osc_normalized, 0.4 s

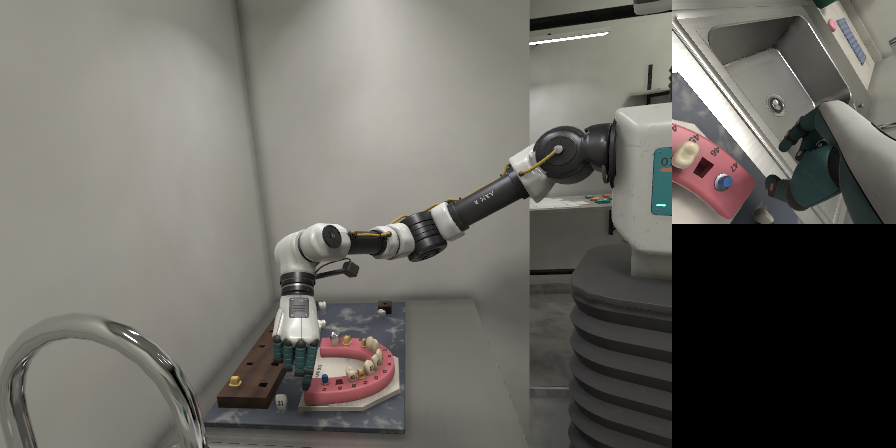R 468 -496 96, 10 -9 -99, 69 73 0, 17, tips 15 24 124, 15 69 125, 6 44 75, -10 41 66, -21 39 59. Base. Camera 897 -17 486, -74 -64 -19, -64 76 -9

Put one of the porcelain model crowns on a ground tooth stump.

[0.037, -0.335, -0.176, -0.038, -0.027, -0.229, 0.63, 0.000, 0.000, 0.000, 0.000, 0.000, 0.000, 0.000, 0.000, 0.000, 0.000, 0.000, 0.000, 0.000, 0.000, 0.000, 0.000, 0.000, 0.000]
